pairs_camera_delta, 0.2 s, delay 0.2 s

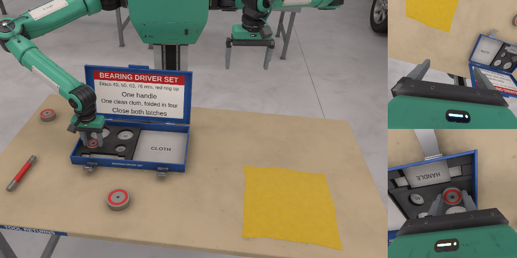R -387 51 1218, -3 76 65, -100 -7 3, 48. L 165 -201 989, -3 76 65, -100 0 -5, 110. Base. Camera 876, 3 -76 -65

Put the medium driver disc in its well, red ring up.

R: position x=+0 y=+0 z=+0 rotation rx=+0.0 ry=+0.0 rz=+0.1 grip=+12 | L: position x=+0 y=+0 z=+0 | base forward=+0 left=+0 turn_left=+0.0
